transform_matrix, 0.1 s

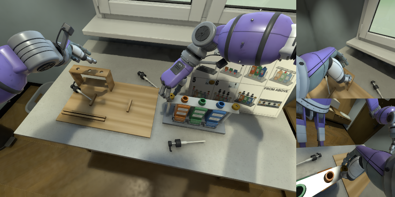R 466 -69 157, 0 0 -100, -53 85 0, 17, tips 14 29 124, 25 62 125, 6 61 125, -10 42 57. L 563 246 243, 44 -44 -78, -71 -71 0, 34, tips 15 -22 125, 24 -71 125, 7 -71 125, -10 -40 66. Base. Head 3 54. Camera 147 4 573, 58 3 -81, 5 -100 0
right matrix: -0.849 -0.528 -0.001 0.466 -0.528 0.849 -0.004 -0.069 0.003 -0.003 -1.000 0.157; gripper: 0.017; thumb: 0.014 0.029 0.124; index: 0.025 0.062 0.125; middle: 0.006 0.061 0.125; ring: -0.010 0.042 0.057
left matrix: 0.552 -0.707 0.442 0.563 -0.552 -0.708 -0.442 0.246 0.625 0.000 -0.781 0.243; gripper: 0.034; thumb: 0.015 -0.022 0.125; index: 0.024 -0.071 0.125; middle: 0.007 -0.071 0.125; ring: -0.010 -0.040 0.066
base: 0.000 0.000 0.000
head: 0.051 0.948

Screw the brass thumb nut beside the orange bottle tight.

right matrix: -0.996 -0.094 0.007 0.465 -0.094 0.996 0.004 -0.070 -0.007 0.003 -1.000 0.157; gripper: 0.002; thumb: 0.018 0.043 0.121; index: 0.022 0.054 0.122; middle: 0.005 0.054 0.122; ring: -0.010 0.043 0.056
left matrix: 0.553 -0.706 0.442 0.563 -0.552 -0.708 -0.441 0.245 0.624 0.000 -0.781 0.243; ring: -0.010 -0.040 0.065
head: 0.049 0.946
